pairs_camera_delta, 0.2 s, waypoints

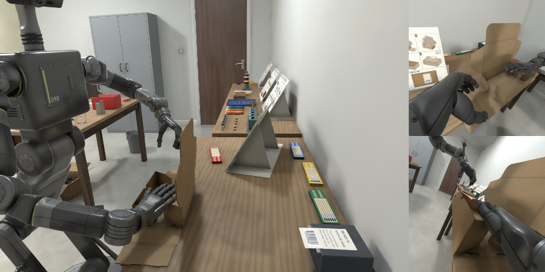R -158 257 911, 12 58 81, 42 -77 49, 30, tips 57 103 74, 26 143 97, 4 153 102, -18 145 98, -40 121 86. L -154 37 1166, -17 94 -31, -91 -3 41, 60, tips 15 -9 124, 21 -84 125, 4 -84 125, -12 -84 122, -28 -87 110. Base. Camera 535, -4 -95 -31

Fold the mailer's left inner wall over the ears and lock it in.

R: position x=-2 y=+7 z=+3 rotation rx=+0.6 ry=+0.0 rz=+0.2 grip=-1 thumb thumb_x=+0 thumb_y=+0 thumb_z=+0 index index_x=+0 index_y=+0 index_z=+1 middle middle_x=+0 middle_y=-1 middle_z=+1 ring ring_x=+0 ring_y=+0 ring_z=+0 little little_x=+0 little_y=-1 little_z=+1 | L: position x=+1 y=-2 z=+32 rotation rx=-3.1 ry=+1.3 rz=+2.7 thumb thumb_x=+0 thumb_y=+0 thumb_z=+0 index index_x=+0 index_y=+0 index_z=+0 middle middle_x=+0 middle_y=+1 middle_z=+0 ring ring_x=+0 ring_y=+0 ring_z=+0 little little_x=+0 little_y=+1 little_z=+0 | base forward=+0 left=+0 turn_left=+0.0
